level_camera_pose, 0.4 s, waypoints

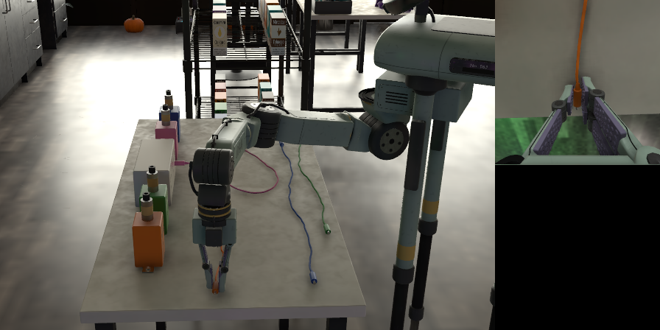R -62 765 1176, 0 100 -2, 100 0 0, 11. Base. Camera 793, 0 40 92, 100 0 0
R484691544500600498600500500011 B500500500

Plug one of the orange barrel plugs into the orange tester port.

R484679545505600496592494462000
